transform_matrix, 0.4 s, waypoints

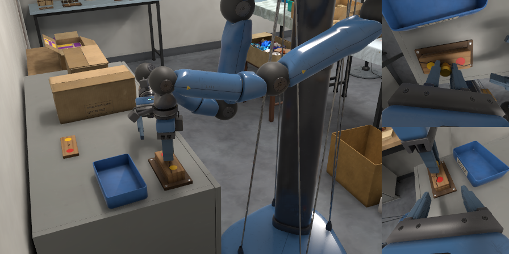R 424 -361 973, 66 48 -57, 58 -81 -1, 75. L 506 -274 966, 0 0 -100, -90 -43 0, 27. Base. Camera 1356 215 1574, -79 -38 -47, -42 91 -4
right matrix: 0.470 0.583 0.662 0.424 0.331 -0.812 0.481 -0.361 0.818 -0.007 -0.575 0.973; gripper: 0.075
left matrix: 0.435 -0.901 -0.002 0.506 -0.901 -0.435 -0.002 -0.274 0.001 0.003 -1.000 0.966; gripper: 0.027
base: 0.000 0.000 0.000

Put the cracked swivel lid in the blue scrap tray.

right matrix: 0.464 0.604 0.648 0.434 0.351 -0.797 0.492 -0.352 0.814 -0.001 -0.581 0.973
left matrix: 0.435 -0.901 0.012 0.507 -0.901 -0.435 -0.008 -0.274 0.013 -0.008 -1.000 0.979; gripper: 0.015
